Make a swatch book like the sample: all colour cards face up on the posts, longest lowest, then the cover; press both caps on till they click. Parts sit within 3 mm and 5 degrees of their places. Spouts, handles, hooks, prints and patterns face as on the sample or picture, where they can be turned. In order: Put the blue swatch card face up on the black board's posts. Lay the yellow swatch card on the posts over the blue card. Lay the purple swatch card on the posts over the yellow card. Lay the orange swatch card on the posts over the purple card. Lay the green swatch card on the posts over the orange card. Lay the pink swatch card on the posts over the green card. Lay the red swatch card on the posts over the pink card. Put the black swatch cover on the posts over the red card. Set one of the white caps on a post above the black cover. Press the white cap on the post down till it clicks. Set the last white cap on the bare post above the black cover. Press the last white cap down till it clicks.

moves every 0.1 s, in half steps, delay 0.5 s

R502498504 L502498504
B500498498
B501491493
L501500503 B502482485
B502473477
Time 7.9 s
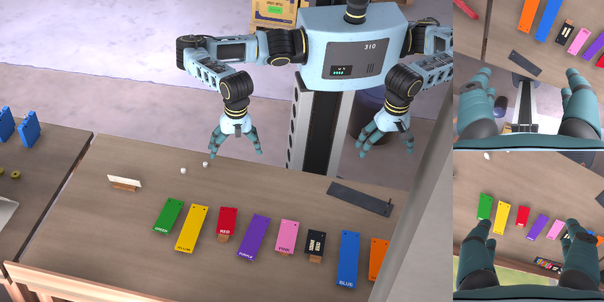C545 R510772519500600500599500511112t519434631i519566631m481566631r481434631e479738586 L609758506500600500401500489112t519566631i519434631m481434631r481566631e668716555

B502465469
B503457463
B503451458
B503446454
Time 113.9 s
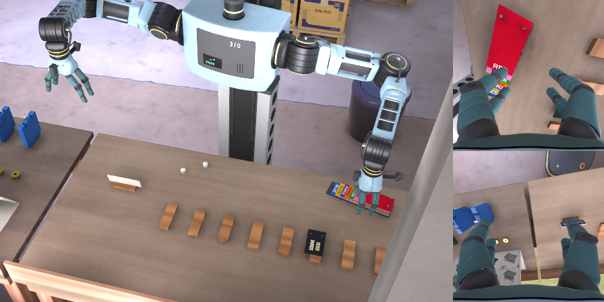C545 R382772584500600500592500460112t519434631i519566631m481566631r481434631e389738657 L606821510500600501499501400063t519540631i519460631m481460631r481540631e630754582

L446500458500446500500
L448498459498446499500
L448498459498446499500
L448498459497446501500
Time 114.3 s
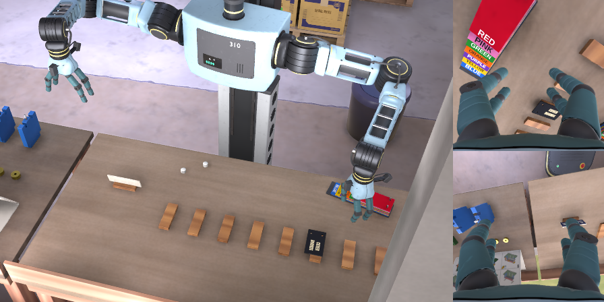C545 R382772584500600500592500460112t519434631i519566631m481566631r481434631e389738657 L598821504500600501527500404063t519540631i519460631m481460631r481540631e628751572

L449498457499446502500
L449498457499446502500
L449498457499448502500
L448500459500448500500
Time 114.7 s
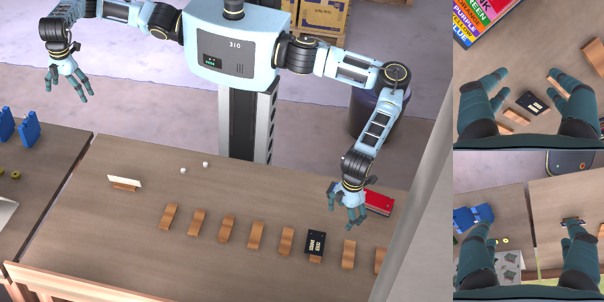C545 R382772584500600500592500460112t519434631i519566631m481566631r481434631e389738657 L590821497501600500554500416063t519540631i519460631m481460631r481540631e625748562

L448504459500448500500
L448510459500448500500e453486443
L451518461497452501500e451486447
L457526467497456501500e457490455
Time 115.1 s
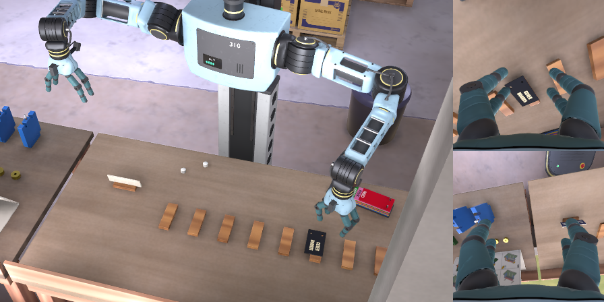C545 R382772584500600500592500460112t519434631i519566631m481566631r481434631e389738657 L581821490500600500576500435063t519540631i519460631m481460631r481540631e620746553

L469530474497466501500
L478532482500474500500
L487528490
L493522496
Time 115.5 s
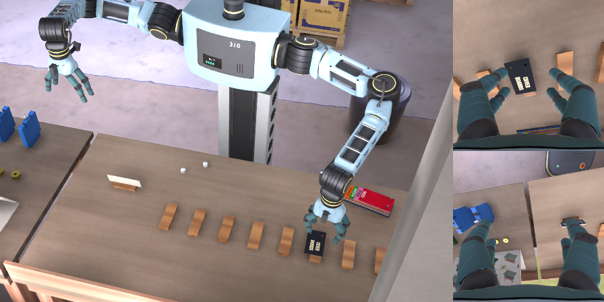C545 R382772584500600500592500460112t519434631i519566631m481566631r481434631e389738657 L573822484500600501591500458063t519540631i519460631m481460631r481540631e613744545

L497514501
hold
hold
hold
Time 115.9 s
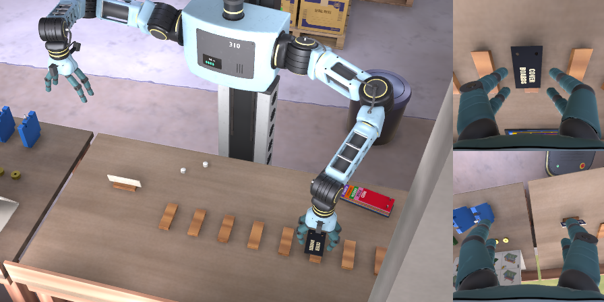C545 R382772584500600500592500460112t519434631i519566631m481566631r481434631e389738657 L569827480500600501596500473063t519540631i519460631m481460631r481540631e607744540

hold
hold
hold
hold
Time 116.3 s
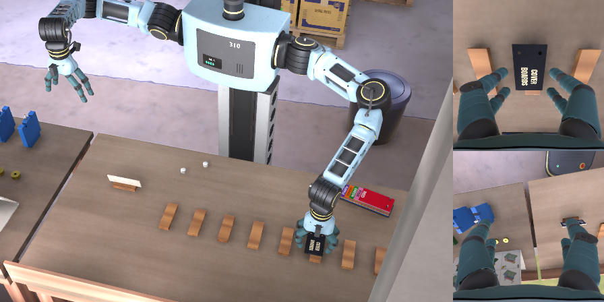C545 R382772584500600500592500460112t519434631i519566631m481566631r481434631e389738657 L568829480500600501597500474063t519540631i519460631m481460631r481540631e607744539

L502506501
L503512499
L503516499
L502518501i500501500m500501500r500499500
L502516501t500498500i500504500m500504500r500496500
L502516501t500497500i500503500m500503500r500497500
Li500504500m500504500r500496500
Lt500500499i500501500m500501500r500499500
Lt500499500
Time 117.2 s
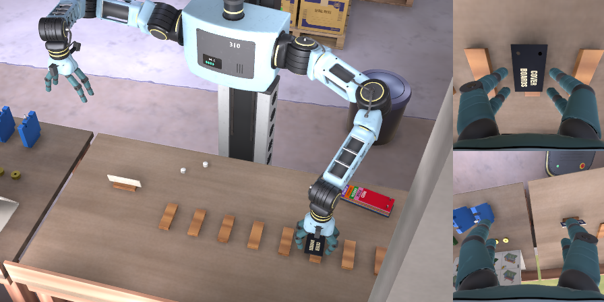C545 R382772584500600500592500460112t519434631i519566631m481566631r481434631e389738657 L569831479500600501597500474063t519540631i519460631m481460631r481540631e606745538

Lt500495500i500504500m500504500r500496500
Lt500497500
Lt500496500r500496500
Li500504500m500504500r500496500
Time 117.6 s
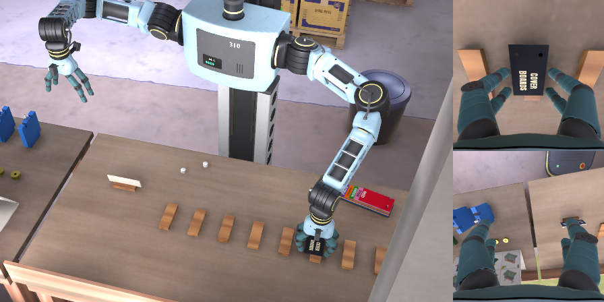C545 R382772584500600500592500460112t519434631i519566631m481566631r481434631e389738657 L569833479500600501597500474058t519537631i519464631m481463631r481537631e605746538

Lr500497500
hold
hold
L499490502
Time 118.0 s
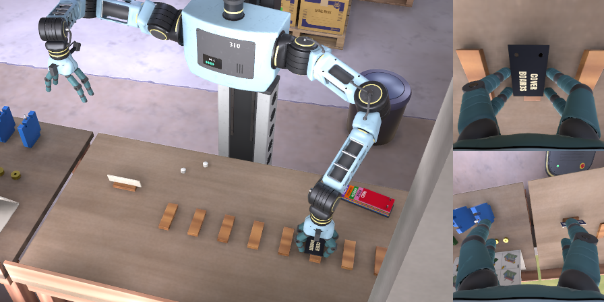C545 R382772584500600500592500460112t519434631i519566631m481566631r481434631e389738657 L569833479500600501597500474052t519534631i519466631m481466631r481534631e605746538

L501478503
L502460504
L506448506500504500500
L512442512499510502500
L517444518500520500500
L526456527500530500500
L535470535500538500500
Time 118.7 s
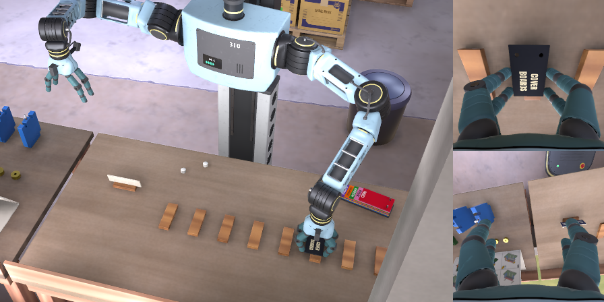C545 R382772584500600500592500460112t519434631i519566631m481566631r481434631e389738657 L569832479500600500597500474051t519534631i519467631m481467631r481534631e606745539

L541484541500546500500
L546494544500550500500
L546498547500552500500
L548500548500554500500
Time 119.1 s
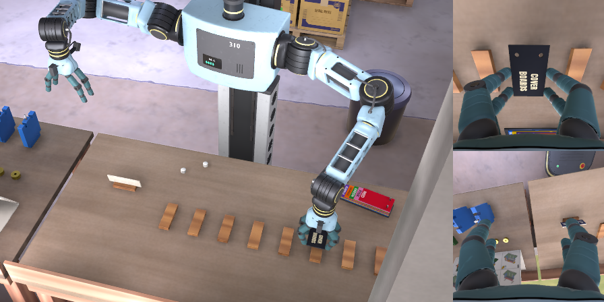C545 R382772584500600500592500460112t519434631i519566631m481566631r481434631e389738657 L570823481500600500595500468051t519534631i519467631m481467631r481534631e611743543

L547498550500554500500
L548498548500554500500
L549498551501554498500
L550500549501554498500
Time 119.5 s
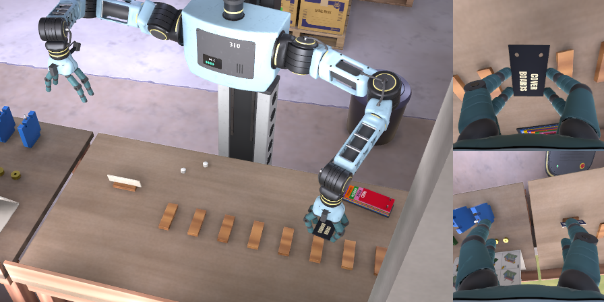C545 R382772584500600500592500460112t519434631i519566631m481566631r481434631e389738657 L576821487500600500584500446051t519534631i519467631m481467631r481534631e617745550

L548500548500554500500
L548500548500554500500e522524560
L548500548500552500500e521524562
L547500550500554500500e519526565
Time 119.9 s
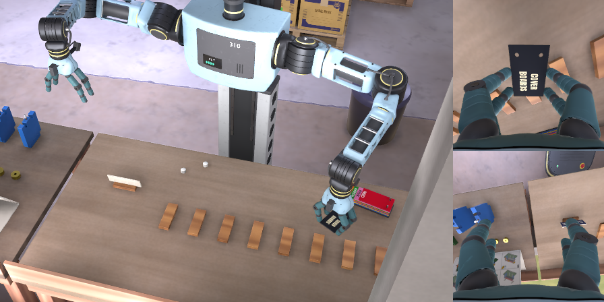C545 R382772584500600500592500460112t519434631i519566631m481566631r481434631e389738657 L584821494500600499566500424051t519534631i519467631m481467631r481534631e623748559

L547500550501554498500e515522560
L548500548501554498500
L548500548501554498500
L548500548502554501500
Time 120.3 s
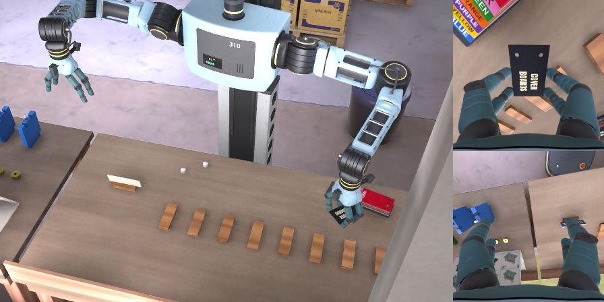C545 R382772584500600500592500460112t519434631i519566631m481566631r481434631e389738657 L592821501500600500541500409051t519534631i519467631m481467631r481534631e627751569

L548498548502554501500
L548500548500554500500
L548500548500552500500e502512562
L548504548500552500500
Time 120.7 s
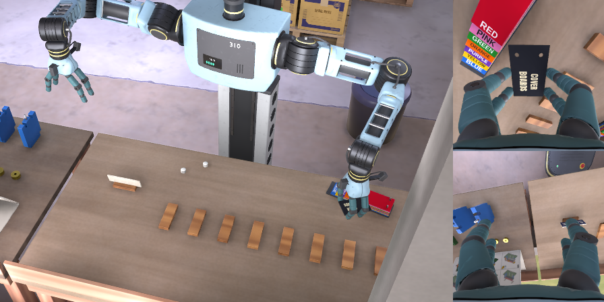C545 R382772584500600500592500460112t519434631i519566631m481566631r481434631e389738657 L599821508500600500513500401051t519534631i519467631m481467631r481534631e630754579

L543508545500548500500
L539512540501544498500
L530514532501534498500
L523514523501524498500
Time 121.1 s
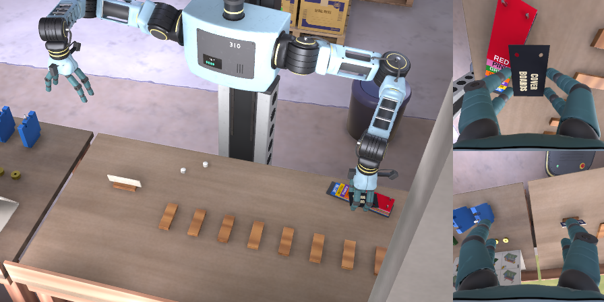C545 R382772584500600500592500460112t519434631i519566631m481566631r481434631e389738657 L606821515499600500485500401051t519534631i519467631m481467631r481534631e631755588

L514512516500514500500
L506510509500508500500
L502506504
hold
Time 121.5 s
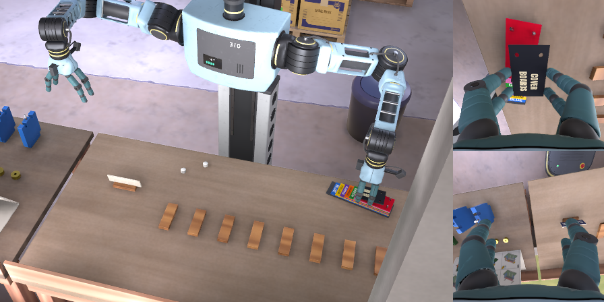C545 R382772584500600500592500460112t519434631i519566631m481566631r481434631e389738657 L613822522499600500460500408051t519534631i519467631m481467631r481534631e631756596

hold
hold
hold
hold
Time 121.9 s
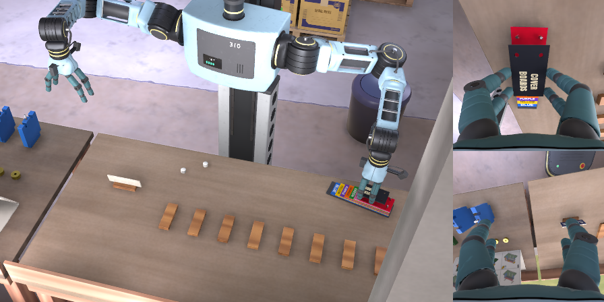C545 R382772584500600500592500460112t519434631i519566631m481566631r481434631e389738657 L615824524500600500452500412051t519534631i519467631m481467631r481534631e631755597

hold
L508500498
L516502493
L524502491e500504493
L528502489e500506493
L522502490
L515504495
L508508498
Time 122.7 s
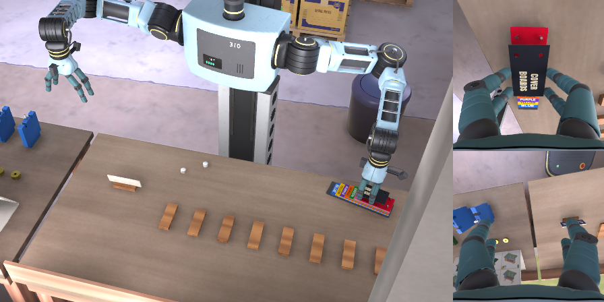C545 R382772584500600500592500460112t519434631i519566631m481566631r481434631e389738657 L616824524500600500452500412051t519534631i519467631m481467631r481534631e631755597

L504510500
L502512501
L501510503
L499508502
